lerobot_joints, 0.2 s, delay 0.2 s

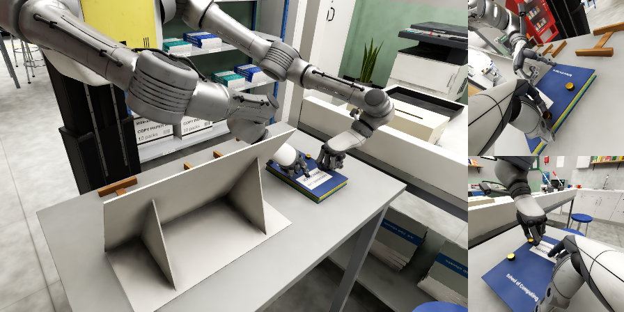R joints 78 12 -95 83 -152 49 -50, 566 207 37, -1 53 -85, 100 -2 -3, 76, tips 8 -13 132, 17 111 135, 7 47 81, -11 43 72. L joints 54 30 -33 44 87 -101 -111, 669 282 27, -1 -4 -100, 58 82 -4, 4, tips 17 -36 122, 19 -64 123, 7 -49 68, -11 -46 61. Torso joints 828. Base. Camera 832 -529 565, -46 70 -55, 82 57 4
{"right_j1.pos": 77.6, "right_j2.pos": 12.1, "right_j3.pos": -94.9, "right_j4.pos": 82.6, "right_j5.pos": -152.2, "right_j6.pos": 49.0, "right_j7.pos": -50.3, "right_grip.pos": 74, "right_thumb_x.pos": 8.4, "right_thumb_y.pos": -13.2, "right_thumb_z.pos": 131.6, "right_index_x.pos": 16.6, "right_index_y.pos": 111.2, "right_index_z.pos": 134.5, "right_middle_x.pos": 6.5, "right_middle_y.pos": 47.2, "right_middle_z.pos": 80.6, "right_ring_x.pos": -10.9, "right_ring_y.pos": 43.4, "right_ring_z.pos": 71.5, "left_j1.pos": 54.1, "left_j2.pos": 30.2, "left_j3.pos": -33.4, "left_j4.pos": 44.3, "left_j5.pos": 87.1, "left_j6.pos": -101.2, "left_j7.pos": -110.8, "left_grip.pos": 4, "left_thumb_x.pos": 17.4, "left_thumb_y.pos": -36.4, "left_thumb_z.pos": 121.5, "left_index_x.pos": 19.2, "left_index_y.pos": -64.4, "left_index_z.pos": 123.0, "left_middle_x.pos": 6.8, "left_middle_y.pos": -49.1, "left_middle_z.pos": 67.5, "left_ring_x.pos": -10.7, "left_ring_y.pos": -46.1, "left_ring_z.pos": 60.7, "t1.pos": 828.0, "forward.pos": 0.0, "left.pos": 0.0, "turn_left.pos": 0.0}

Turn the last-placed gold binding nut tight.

{"right_j1.pos": 76.8, "right_j2.pos": 11.5, "right_j3.pos": -95.4, "right_j4.pos": 81.6, "right_j5.pos": -152.7, "right_j6.pos": 48.5, "right_j7.pos": -50.3, "right_grip.pos": 59, "right_thumb_x.pos": 9.4, "right_thumb_y.pos": -6.0, "right_thumb_z.pos": 133.7, "right_index_x.pos": 12.7, "right_index_y.pos": 97.6, "right_index_z.pos": 137.0, "right_middle_x.pos": 6.3, "right_middle_y.pos": 46.9, "right_middle_z.pos": 81.1, "right_ring_x.pos": -10.3, "right_ring_y.pos": 43.1, "right_ring_z.pos": 71.3, "left_j1.pos": 55.4, "left_j2.pos": 29.3, "left_j3.pos": -33.9, "left_j4.pos": 41.4, "left_j5.pos": 86.4, "left_j6.pos": -102.3, "left_j7.pos": -112.6, "left_grip.pos": 6, "left_thumb_x.pos": 17.3, "left_thumb_y.pos": -33.8, "left_thumb_z.pos": 121.7, "left_index_x.pos": 19.0, "left_index_y.pos": -65.8, "left_index_z.pos": 123.0, "left_middle_x.pos": 6.9, "left_middle_y.pos": -49.2, "left_middle_z.pos": 67.4, "left_ring_x.pos": -10.6, "left_ring_y.pos": -45.5, "left_ring_z.pos": 60.8, "t1.pos": 826.7, "forward.pos": 0.0, "left.pos": 0.0, "turn_left.pos": 0.0}
